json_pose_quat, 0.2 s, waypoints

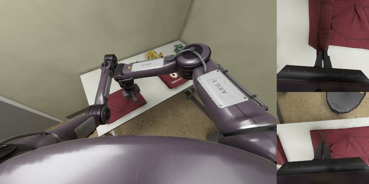R 461 35 996, 9 -16 -98, -50 85 -18, 4. L 648 153 996, 9 -15 -98, -50 85 -18, 4. Base. Head 0 57. Camera 126 3 1598, 54 0 -84, 0 -100 0
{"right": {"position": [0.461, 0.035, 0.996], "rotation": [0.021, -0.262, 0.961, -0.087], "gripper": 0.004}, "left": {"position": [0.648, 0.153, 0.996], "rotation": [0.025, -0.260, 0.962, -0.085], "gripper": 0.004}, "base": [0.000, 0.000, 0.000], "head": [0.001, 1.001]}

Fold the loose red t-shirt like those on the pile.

{"right": {"position": [0.461, 0.034, 0.996], "rotation": [0.020, -0.262, 0.961, -0.086], "gripper": 0.000}, "left": {"position": [0.649, 0.152, 0.996], "gripper": 0.005}, "base": [-0.028, 0.048, 0.000]}
